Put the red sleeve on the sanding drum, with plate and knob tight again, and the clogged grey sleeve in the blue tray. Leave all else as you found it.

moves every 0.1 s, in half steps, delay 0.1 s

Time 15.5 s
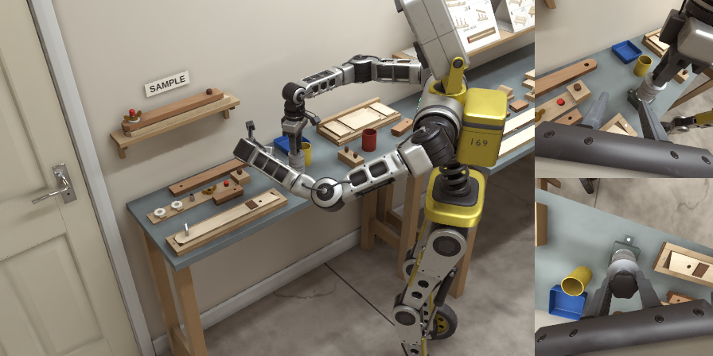C536 R507757648500600499467500406037e566703690 L481748631522560577596500472048e526727546

R500494500500396500500
R500494500500436500500
R500494500500478500500
hold
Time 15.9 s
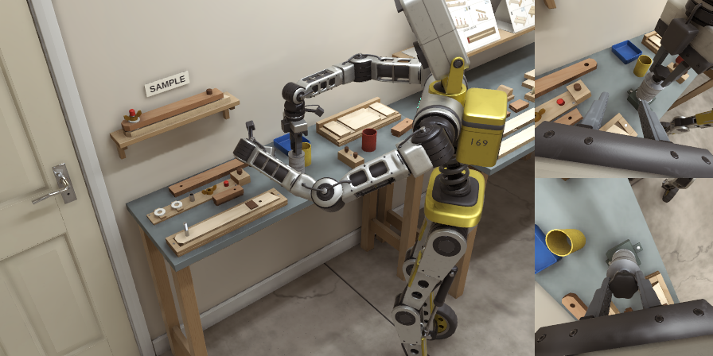C536 R507757648500600500534499406037e566702690 L481748631522560577596500472048e526727546

hold
R500494500500500502517
hold
hold
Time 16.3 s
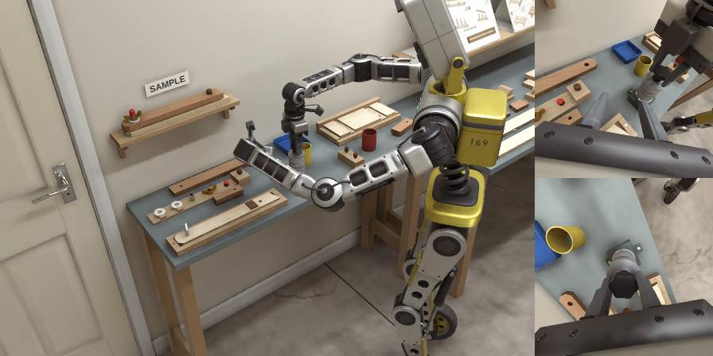C536 R507757648500600499536499407037e566702690 L481748631522560577596500472048e526727546

hold
R500504502500508498500
R502502500500546498500
R502502498500588500500
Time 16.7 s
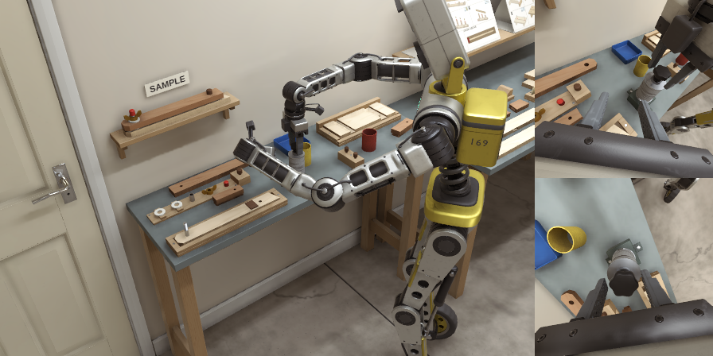C536 R507756649500600500534500406054e566702690 L481748631522560577596500472048e526727546

R500502500500606500500e500512498
R500500500500610500500
R500500500500610500500
R500500500500610500500
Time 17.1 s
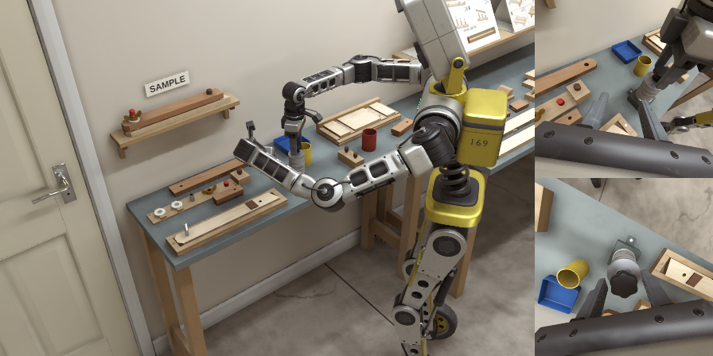C536 R507756648500600500462500408054e566704690 L481748631522560577596500472048e526727546

R500502500500610500500
R500502500500610500500
R500500500500610500500
R500500500500610502500
